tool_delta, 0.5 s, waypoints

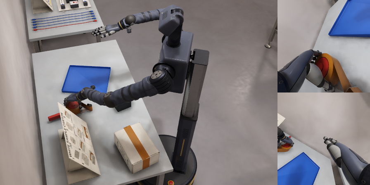R -201 1260 1748, -40 91 -8, -89 -41 -18, 30, tips 56 104 74, 26 144 97, 4 153 102, -18 145 98, -39 123 85. L -428 1609 1441, -17 98 -11, 86 9 -50, 96, tips 17 14 122, 22 -105 123, 4 -105 125, -12 -101 122, -27 -92 108. Base. Camera 1648, 1 71 70, 100 -2 0

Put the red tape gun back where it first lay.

R500501501501500500499t500499501i500500500m500500500r500500500l500500500 L484488506501500500493t496474503i498536504m501530499r500506501l500500500 B500500500
